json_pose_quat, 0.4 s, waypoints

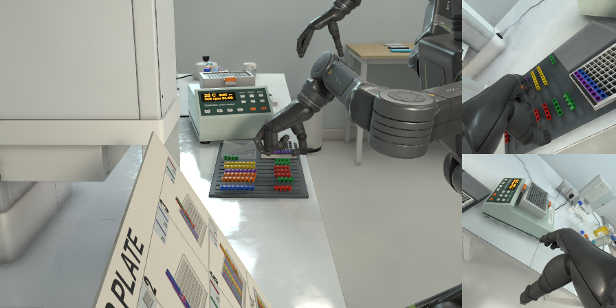R 344 -343 1060, 0 0 -100, 100 0 0, 96, tips 15 -12 123, 21 106 124, 4 106 125, -13 107 122, -28 104 102. L 480 130 890, 0 0 -100, -100 0 0, 27, tips 16 -18 106, 16 -76 107, 6 -44 74, -10 -40 66, -21 -39 60. Base. Camera 538 1297 1280, 5 -95 -31, -100 -4 -1
{"right": {"position": [0.344, -0.343, 1.060], "rotation": [0.001, -0.707, -0.707, 0.000], "gripper": 0.096, "thumb": [0.015, -0.012, 0.123], "index": [0.021, 0.106, 0.124], "middle": [0.004, 0.106, 0.125], "ring": [-0.013, 0.107, 0.122], "little": [-0.028, 0.104, 0.102]}, "left": {"position": [0.480, 0.130, 0.890], "rotation": [0.001, 0.706, -0.708, 0.000], "gripper": 0.027, "thumb": [0.016, -0.018, 0.106], "index": [0.016, -0.076, 0.107], "middle": [0.006, -0.044, 0.074], "ring": [-0.010, -0.040, 0.066], "little": [-0.021, -0.039, 0.060]}, "base": [0.000, 0.000, 0.000]}

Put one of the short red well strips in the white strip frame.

{"right": {"position": [0.344, -0.343, 1.059]}, "left": {"position": [0.480, 0.131, 0.884], "thumb": [0.016, -0.017, 0.106], "index": [0.016, -0.076, 0.108]}}
